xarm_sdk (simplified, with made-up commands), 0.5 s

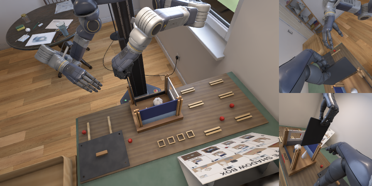R 410 -276 1156, 13 39 -91, 78 53 34, 96, tips 15 -12 123, 21 106 124, 4 106 125, -13 107 122, -28 104 102. L 496 -116 1237, 0 0 -100, 0 100 0, 1, tips 15 -38 124, 24 -53 125, 6 -53 125, -10 -43 56, -22 -41 51. Base. Camera 953 -127 1708, -59 7 -80, 27 95 -12
right.set_servo_cartesian([410.4, -276.3, 1156.3, 159.7, -13.4, 129.3])
right.set_gripper_position(850)
right.move_thumb(15.0, -12.0, 123.1)
right.move_index(21.1, 105.6, 124.2)
right.move_middle(4.0, 106.3, 125.3)
right.move_ring(-12.5, 106.7, 121.6)
right.move_little(-28.1, 104.4, 102.2)
left.set_servo_cartesian([495.8, -116.4, 1237.3, 179.9, 0.0, 179.8])
left.set_gripper_position(5)
left.move_thumb(15.0, -37.7, 123.8)
left.move_index(23.5, -53.4, 125.1)
left.move_middle(6.4, -53.1, 125.3)
left.move_ring(-10.0, -42.9, 55.9)
left.move_little(-21.7, -41.4, 51.1)
base.move(0.0, 0.0, 0.0)

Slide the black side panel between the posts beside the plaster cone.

right.set_servo_cartesian([410.5, -275.2, 1156.4, 159.8, -13.3, 129.3])
left.set_servo_cartesian([495.6, -115.5, 1232.2, 181.0, 0.5, 179.4])
left.set_gripper_position(0)
left.move_thumb(16.0, -48.8, 120.5)
left.move_index(22.1, -48.2, 122.6)
left.move_middle(5.8, -47.4, 122.6)
left.move_ring(-10.2, -43.2, 55.6)
left.move_little(-21.0, -40.7, 52.0)
base.move(-0.2, -0.2, 0.0)
